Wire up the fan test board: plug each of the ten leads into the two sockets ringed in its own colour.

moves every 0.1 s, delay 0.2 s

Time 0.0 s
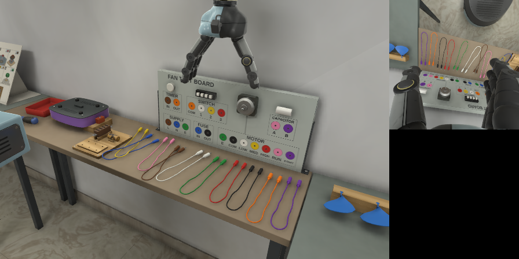C527 R520555434500600500406500534152t500408676i530590678m500590678r470590678e442422377

hold
Ri500503499r500503499
Ri500513494r500513494
Ri500520490r500520490
Ri500527483r500527483
Ri500521485r500521485
Ri500513490r500513490
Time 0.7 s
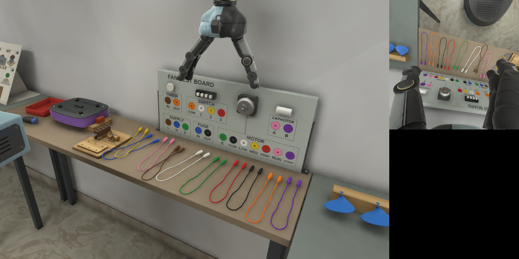C527 R520555434500600500406500534152t500408676i530606671m500590678r470606671e442422377

Ri500507494r500507494
hold
Ri500501499r500501499
R497504504501501500500t500504500m500497500
R492509509504502500500t500507500m500493500
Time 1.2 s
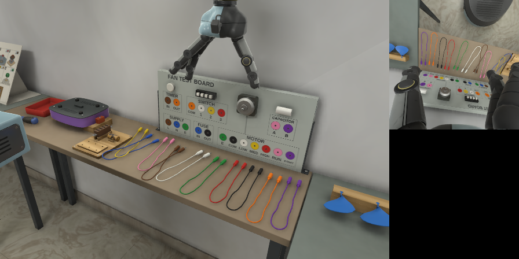C527 R520555434500600500406500534152t500407676i530624657m500590678r470624657e441422377

R488514514506503500500t500510500m500490500
R487516515506503499500t500510499m500490499
R487516516506503499500t500509499m500490499
R486516516507503499500t500508500m500490500
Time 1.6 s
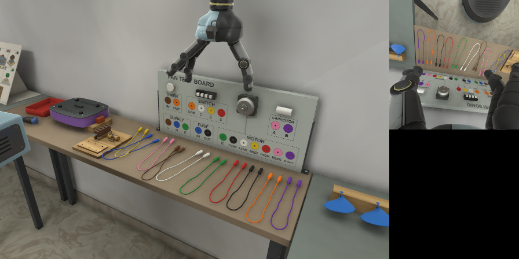C527 R517558437500600504407498536144t500415676i530625657m500582679r470625657e442422377

R486516516507503499500t500507500m500490500
R487516515507503499500t500506500m500490500
R487516516506503500500t500507500m500489500
R487516516506503500500t500507500m500489500
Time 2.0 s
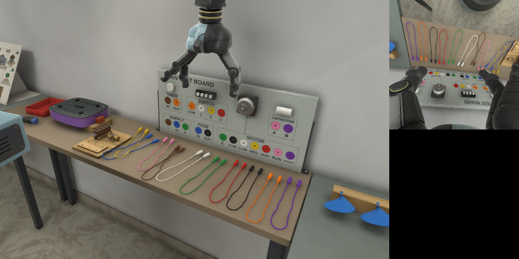C527 R512565444502599513408496540121t500425676i530625657m500569678r470625657e442422377

R487516516506502499500t500508499m500489500
R487517515506502499500t500509500m500489500
R486517515505503499500t500509500m500489497
R487516515505503499500t500509500m500489492
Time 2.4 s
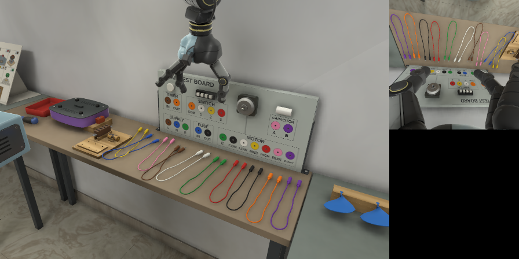C527 R507571450503598521410494543100t500433676i530625657m500556678r470625657e444423378

R486515516505502499500t500509500m500489488
R487516516505502499500t500509500m500490486
R487517516505503499500t500509499m500490490
R487516516505503499500t500510494m500490495
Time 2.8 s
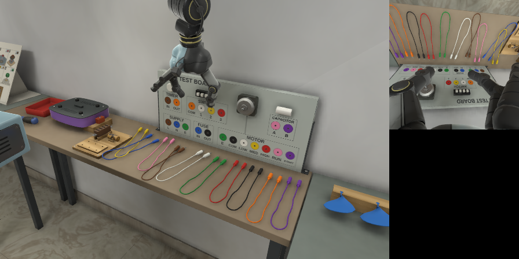C527 R501578457505596527412492546074t500443676i530625657m500540670r470625657e446425380

R486516515505503499500t500511489m500490498
R486516515505502499500t500511485m500494499
R487516516505502499500t500510487m500495500
R487516516505503499500t500509492m500496500
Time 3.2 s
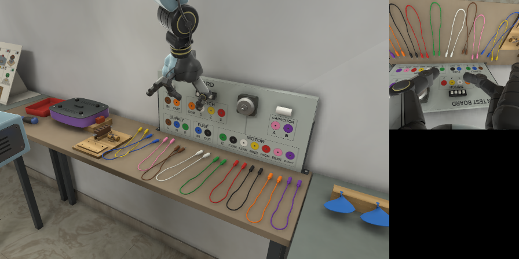C527 R495586464508594534414489550045t500458668i530625657m500526660r470625657e450429384

R487516516505503499500t500507497
R486516516505502499500t500506500
R487516515505502499500t500505501
R487517515505503498500t500507500
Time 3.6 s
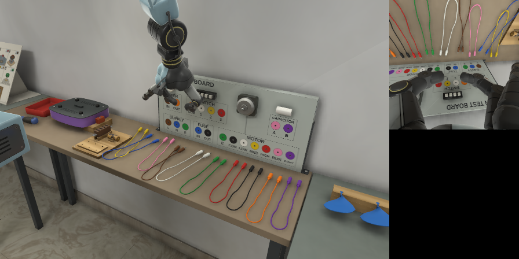C527 R490591470510591539415487552031t500468657i530625657m500522660r470625657e453431387

R487517516504503498500t500503499i500499501m500496498r500499501
R486516516504503499500t500506497i500494505m500488495r500494505
R487515516504502499500t500502500i500500499m500501500r500500499
R487516515505502499500t500502500i500500499m500499500r500500499
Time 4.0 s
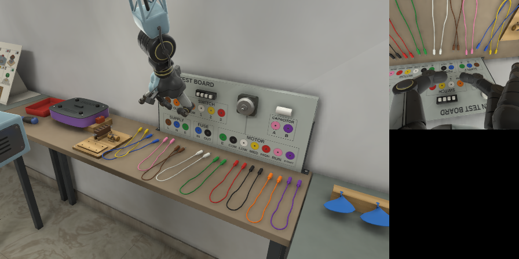C527 R485598477514589544417486554024t500474658i530625657m500521659r470625657e457436392

R487516516505503498500t500500501i500504497m500506503r500504497
R486517516504503498500t500500501i500502499m500504502r500502499e511517515
R486516516504503498500e511518515
R487516515504503499500e511519515
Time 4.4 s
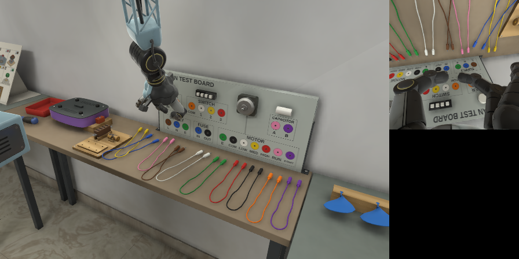C527 R480605483517586549419484556018t500476657i530624657m500518659r470624657e461442398

R487517515504502499500e510519517
R486517516504502499500
R486516516505503498500
R486516515505503498500
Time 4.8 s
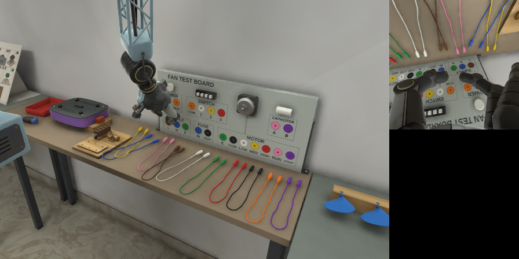C527 R475612490520583553421482559022t500476658i530625657m500521660r470625657e465449404

R486516515504502498500
R487516516504502499500
R487516516504503499500
R487516516504503498500
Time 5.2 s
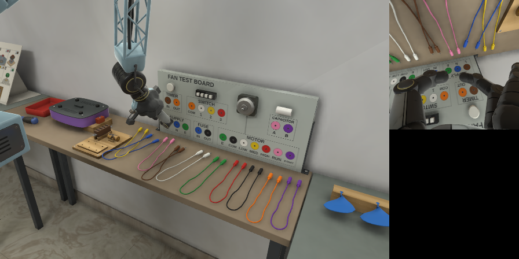C527 R468619497525578557423480561022t500476658i530625657m500521660r470625657e468460414

R487516516503502498500e502523520
R486517516503502498500e503524519
R488516515503502499500
R488515514503502499500
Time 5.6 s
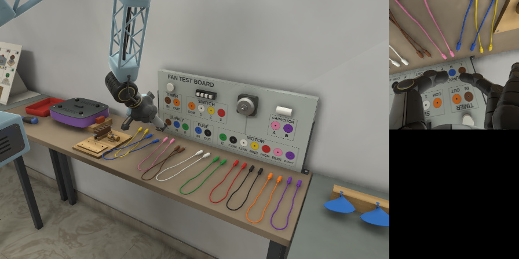C527 R464625503528575559425479562022t500476658i530625657m500521660r470625657e468467421

R491510510503502499500
R495505504
hold
hold
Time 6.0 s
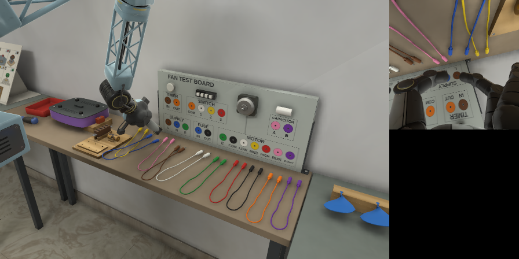C527 R459631509531572562426477564022t500476658i530625657m500521660r470625657e468476428

R501501501
R501509503499502499500
R501519504498503499500
R501527506497505498500e494522522
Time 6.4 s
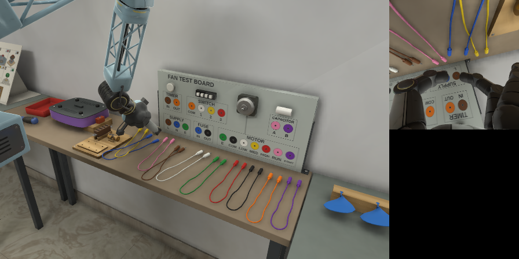C527 R459631509531572562426477564022t500476658i530625657m500521660r470625657e468476428

R502529506497505498500e494525522
R502526505497505498500e493522520
R501522504498504499500
R501517502
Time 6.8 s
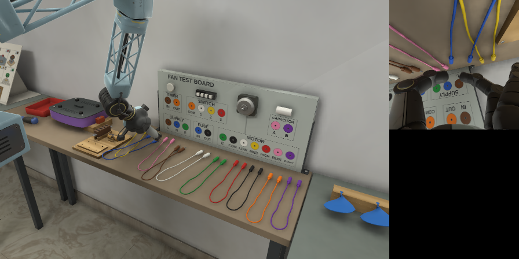C527 R460641511536573557430481569022t500476658i530625657m500521660r470625657e466484436

R500515500
R500512499
R500511500
hold
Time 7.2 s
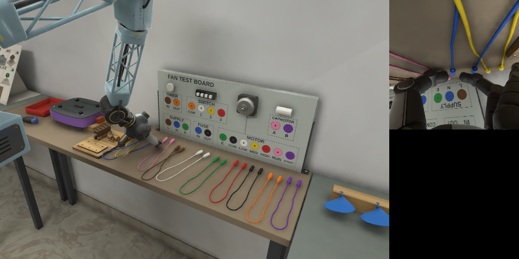C527 R460649512539574555432483571022t500476658i530625657m500521660r470625657e465491441

R499507500t500504501m500497500
Rt500505501m500495500
Rm500495500
Rm500495500
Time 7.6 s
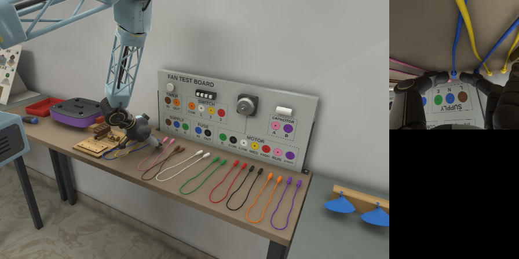C527 R460650511540574554432484572019t500478656i530625657m500521660r470625657e464492442

Rt500498501m500495500
Rm500495500
Rm500495500
R498506501501500501500m500495500
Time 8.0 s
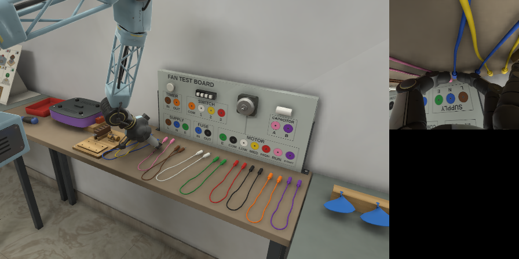C527 R461650511540574554432485572011t500481656i530625657m500515660r470625657e464492442

Rt500504500i500498502m500493496r500498502
Rt500511496i500494505m500484489r500494505
Rt500518492i500493506m500475481r500493506
Rt500520490i500492506m500472479r500492506
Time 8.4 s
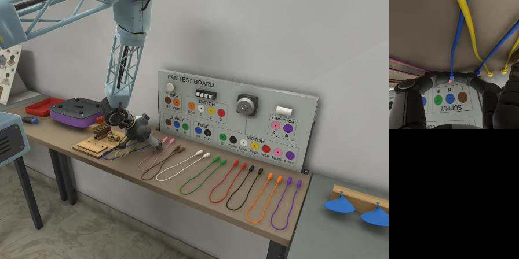C527 R461650511540574554432485572006t500479656i530624657m500509660r470624657e464492442

R497503501t500520490i500492506r500492506
R497497501t500520490i500492506m500471478r500492506e505499495
R497491499t500521489i500492505m500470477r500492505e504494493
R497484495t500521488i500492505m500469476r500492505
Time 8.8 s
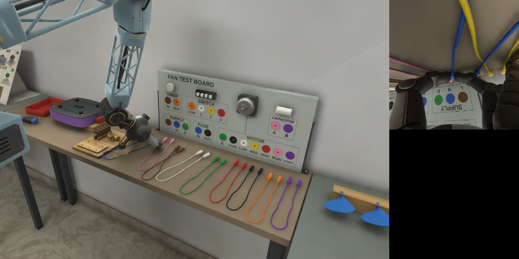C527 R460650511540574554432485572005t500481656i530616664m500510660r470615665e464492442

R496480493t500518490i500492505m500472480r500492505
R496480493t500515492i500492505m500476484r500492505
R497486494t500511494i500492505m500481488r500492505
Rt500510494i500492504m500482489r500494503
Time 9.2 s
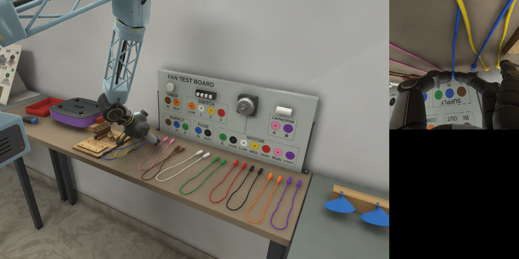C527 R459645510539574554432484572004t500483658i530606670m500510661r470605671e464487440

Ri500495502r500498501
hold
Ri500498501r500500499
R504498499500497500500
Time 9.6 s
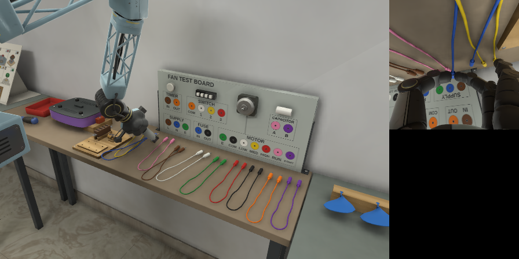C527 R458641508539574554432483572004t500483659i530597676m500510662r470597676e463483438

R510496498499492499500e512496486
R518493495499488499500t500512493i500499500m500481487r500498501e517492478
R521492494499486499500e519490473
R523492496499485499500t500513492m500478485
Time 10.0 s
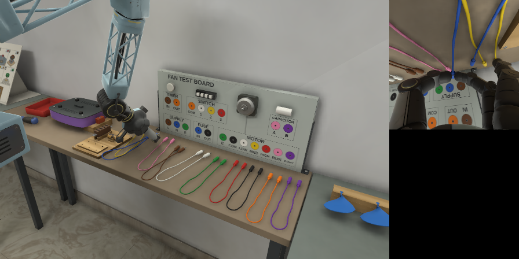C527 R460640508537574556429484568004t500483659i530595677m500510662r470597675e465482436

R525493501499485499500t500515490m500475482
R525493508499488500500t500517489m500473480
R522496515499492500500t500519488m500470477
R517498521t500521486m500468474
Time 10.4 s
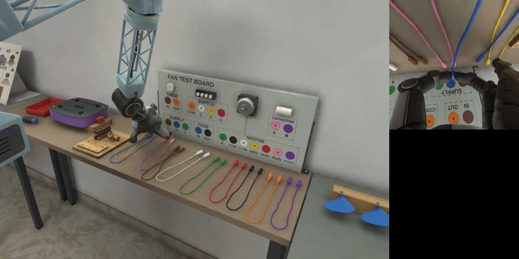C527 R469637507527575561416487553004t500483659i530594676m500510662r470595676e472479426

R513500521t500520487m500469476r500499500
R509500515t500516490i500497501m500474481r500496501e501504503
R504500507t500513492i500493503m500478485r500494502
Rt500510494i500496502m500482489r500496502
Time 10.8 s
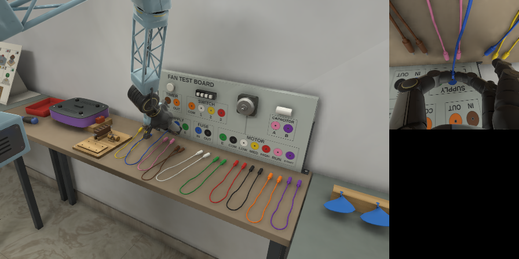C527 R476636515522575562412487547004t500483659i530594676m500511662r470595676e473479425

Ri500499500r500501500
Ri500503499r500503499
R501499501
R503499503500501500500i500503499r500502499
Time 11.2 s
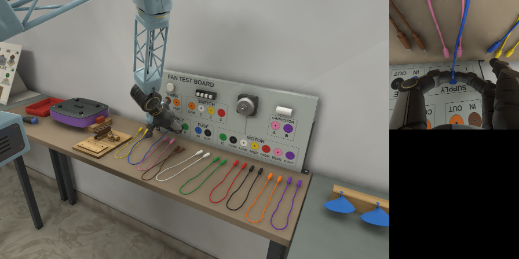C527 R477636517522575562413487547004t500483659i530590678m500510662r470590678e474480425

R503500505
R503500506
R503500506
R504499506
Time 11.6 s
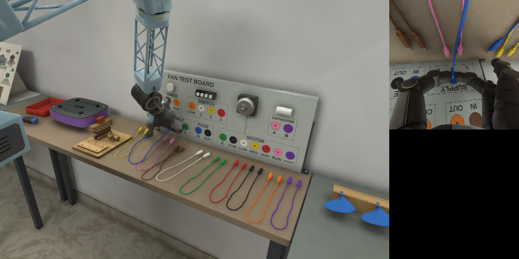C527 R478636518523575562413487547004t500483659i530593677m500510662r470593677e473480426

R503500505501496499500
R502500502501490499500
R502500501501490499500t500512493i500501499m500481488r500501499
R502500502501494500500t500513492m500478485
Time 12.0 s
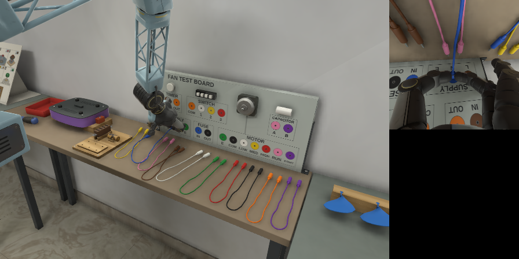C527 R479636520522575563412487546004t500483659i530593677m500510662r470593677e473480426

R500500505t500511493m500481487r500501500
R501500506501500500500t500513492m500478485
R503499505501499500500t500515490m500475482
R503500503501495500500t500517489m500472479
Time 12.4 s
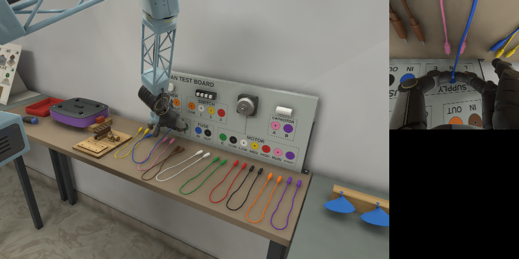C527 R480637521516574565408487537004t500483659i530594676m500510662r470594676e477483422

R502500501501493500500t500519487m500470476
Rt500520486m500467473
hold
hold
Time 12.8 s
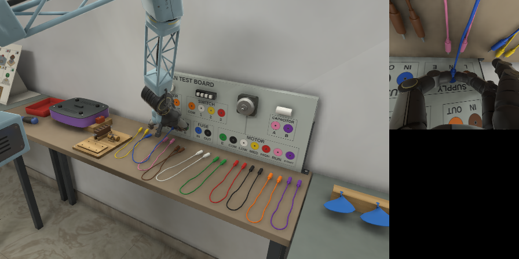C527 R480636522513573567406487533004t500483658i530594676m500511662r470594677e480485419

R499500498
R497500495
R496500492t500519488m500469475
R496500492t500516490i500497502m500473480r500496501
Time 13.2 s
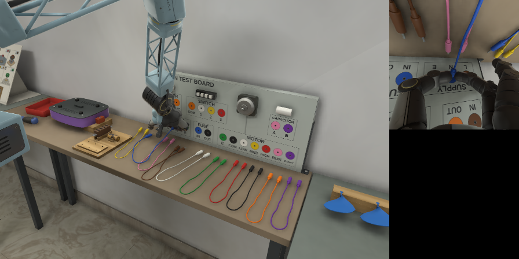C527 R480636521512573567406487531004t500483658i530594676m500511662r470594677e481485418

R496501492t500513492i500494503m500478484r500494502e502499496
R496501492t500510494i500496502m500482488r500496501e502499496
Ri500499500r500501500e501499497
Ri500503499r500503499
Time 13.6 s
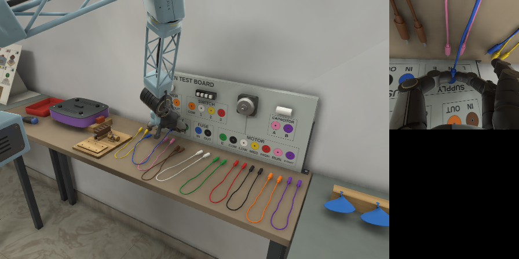C527 R479637518512573567406487531004t500483658i530592678m500511662r470591678e481484417

hold
hold
R494499490i500502499r500502499
R489500481e502495493
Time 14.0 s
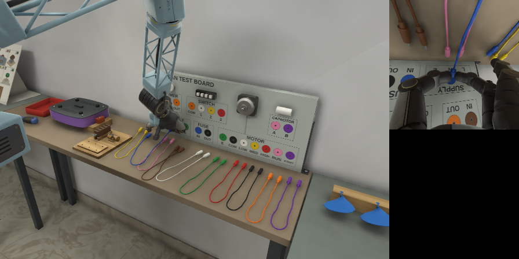C527 R478637517512573567406487531004t500483658i530592678m500511662r470592677e482484416

R485500474e503495491
R484500473500501500500e503495491
R481501469500502499500e502496493
R478503464501504499500
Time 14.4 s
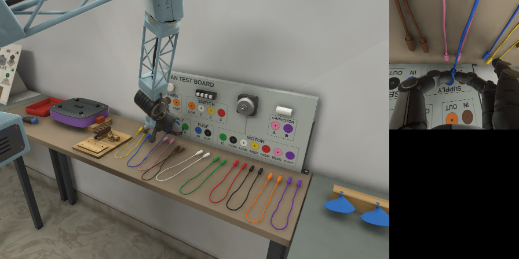C527 R474637511512573567406487531004t500483658i530594677m500511662r470594677e482483414

R474504459501505499500t500511494m500480486r500501500
R472505456501506499500t500513492m500477483e503505498
R470505455501507499500t500515491m500475481e505510499
R471506454502507499500t500517489m500472479e507515500
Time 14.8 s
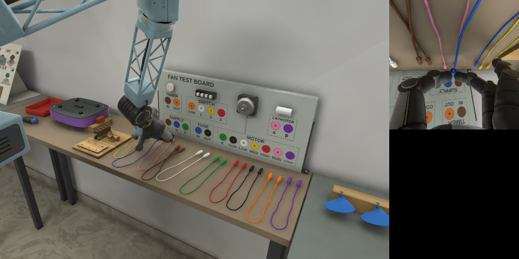C527 R466637496516572567407488536004t500483659i530594677m500510662r470594676e483481412

R472505456502507499500t500519488m500470476e506519503
R474506461501507499500t500521486m500467473e507522504
R487508481501505499500
R500511504501503499500t500521485
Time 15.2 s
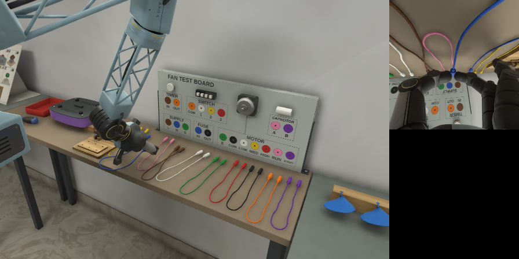C527 R454639478524570567411488544004t500483659i530594677m500510662r470595676e486487412

R511512521m500469474
R513510525t500520486i500498500m500473480r500498501e496504509
R515508525t500520485i500499500m500478486e497503506
R514509523t500519487m500478486r500499500e498504506
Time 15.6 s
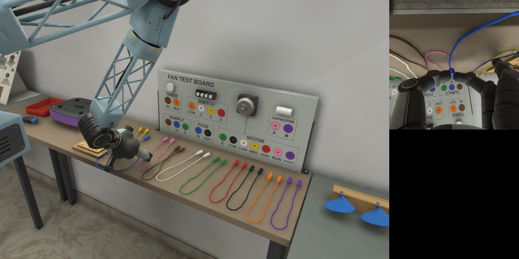C527 R453643476528569566413488549002t500481661i530594677m500506658r470595676e487493415

R510511516t500521486i500499501m500476484e500509505
R505514508i500497502r500501499e501512506
R502512503t500514490i500502499m500486490r500509496e499511508
Rt500501497i500506497m500504500r500517491e496508511
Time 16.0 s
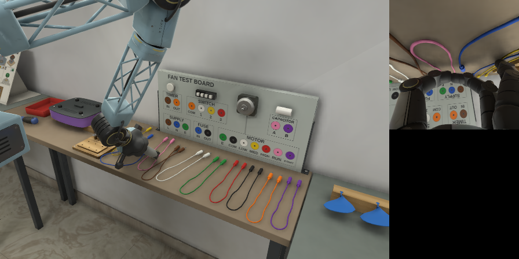C527 R458646485527569567413487548000t500485659i530600673m500502656r470593677e486495416

Rt500492500i500513492m500518504r500523487
Rt500491501i500511493m500519505
Rt500493500i500518486r500514489
Ri500515487m500506501r500506495
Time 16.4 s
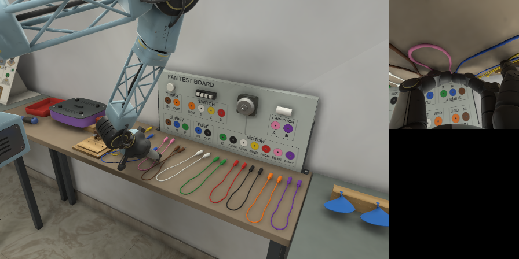C527 R458648485525569567414484548000t500484658i530611668m500507656r470610668e488497414

Rt500498499i500512489r500505496
Ri500501499r500505496
Ri500497503
R500498500
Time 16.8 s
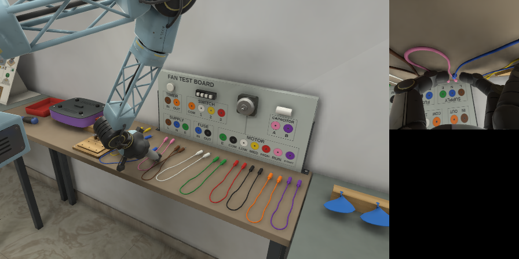C527 R458649485527569567414488549021t500477658i530629653m500521660r470621660e486498417

R500492500t500499500i500498502
R500485500499500500500
R500477500498500501500e493472495
R500473501497500502500e491465492
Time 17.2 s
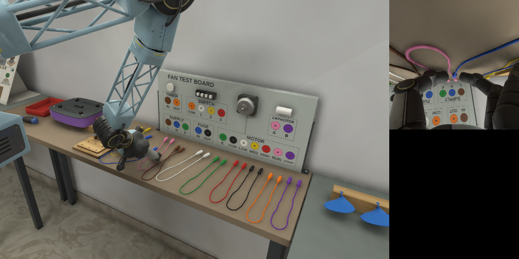C527 R458648485528569566413488549022t500476658i530626656m500521660r470624657e486496418

R500471501496500502500e487460493
R500473501496499502500
R499482501497499502500
hold
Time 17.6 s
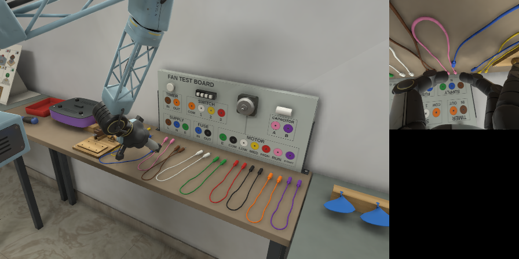C527 R458638485527572564414488549022t500476658i530625657m500521660r470625657e482483415

hold
hold
R502508505
R504517510
